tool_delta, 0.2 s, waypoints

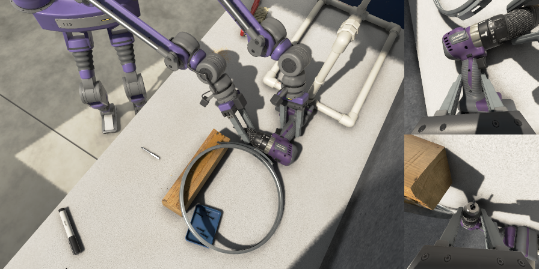R 172 893 450, 52 66 -54, 47 30 83, 41. L 304 896 468, 14 89 -43, -74 38 55, 40. Camera 927, 2 89 45, 100 -3 0

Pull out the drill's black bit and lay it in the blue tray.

R500500501487500513490 L499501505499500500490
